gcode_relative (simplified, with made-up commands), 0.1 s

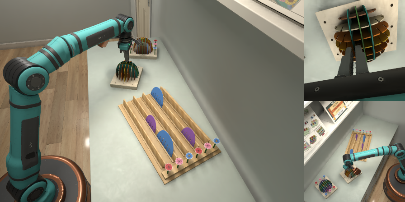R 576 609 134, -1 0 -100, -22 -97 0, 7. Base. Camera 636 -415 792, 7 70 -71, 100 -8 2

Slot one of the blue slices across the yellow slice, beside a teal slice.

G91 G1 X2.1 Y-2.6 Z7.6 A0.0 B0.0 C-0.7 S8.3
